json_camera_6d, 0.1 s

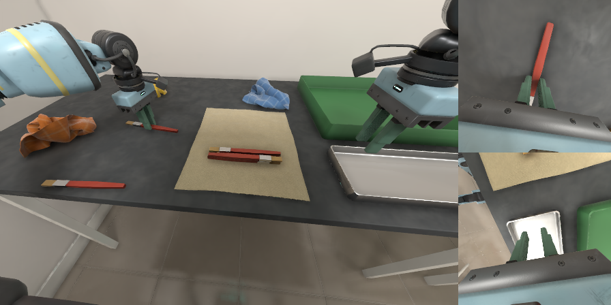R 283 -23 309, 0 70 72, 10 -72 69, 26. L -263 -95 505, 0 69 72, -25 70 -67, 15. Base. Head 6 46. Camera 312, 0 -70 -72
{"right": {"position": [0.283, -0.023, 0.309], "rotation": [-0.995, -0.068, 0.068, 0.097, -0.715, 0.692], "gripper": 0.026}, "left": {"position": [-0.263, -0.095, 0.505], "rotation": [0.968, 0.179, -0.174, -0.249, 0.699, -0.670], "gripper": 0.015}, "base": [0.000, 0.000, 0.000], "head": [0.099, 0.800]}

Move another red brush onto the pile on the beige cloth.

{"right": {"position": [0.283, -0.023, 0.309], "rotation": [-0.995, -0.068, 0.067, 0.095, -0.715, 0.692], "gripper": 0.026}, "left": {"position": [-0.261, -0.102, 0.498], "rotation": [0.969, 0.179, -0.172, -0.248, 0.699, -0.670], "gripper": 0.013}, "base": [0.000, 0.000, 0.000], "head": [0.100, 0.800]}
